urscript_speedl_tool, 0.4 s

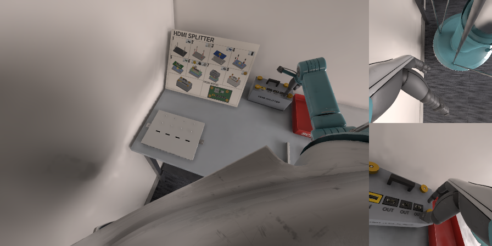R 508 527 517, 0 100 2, 76 -1 65, 19, tips 16 23 125, 15 69 125, 7 44 75. L -208 836 -229, 31 70 -64, 28 -71 -65, 96, tips 15 12 123, 21 -106 124, 4 -106 125. Base. Head -26 57. Camera 1480, 0 84 54, 100 0 0

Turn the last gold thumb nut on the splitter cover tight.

speedl(in_tool([-0.043, -0.041, 0.000, 0.00, 0.00, 0.00]), a=5) # right
rq_move(211) # right
set_thumb([-0.003, -0.006, 0.000]) # right
set_index([0.000, 0.000, 0.000]) # right
set_middle([0.000, 0.000, 0.000]) # right
speedl(in_tool([0.000, 0.000, 0.000, 0.00, 0.00, 0.00]), a=5) # left
rq_move(0) # left
set_thumb([0.000, 0.000, 0.000]) # left
set_index([0.000, 0.000, 0.000]) # left
set_middle([0.000, 0.000, 0.000]) # left
set_base([0.000, 0.000, 0.002])
set_head([0.00, 0.00])
